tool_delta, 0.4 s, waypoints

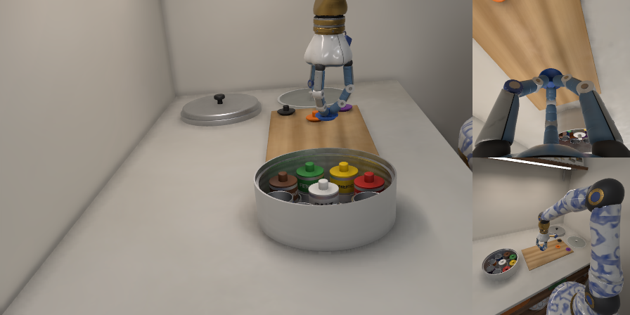R 153 300 983, -6 100 1, 46 4 -89, 8, tips 0 -13 146, 10 6 146, -10 6 146. Base. Camera 388, -4 37 93, 99 10 0

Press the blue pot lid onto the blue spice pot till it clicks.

R379598486499498483492t500514493i482490488m518490489 B500500500
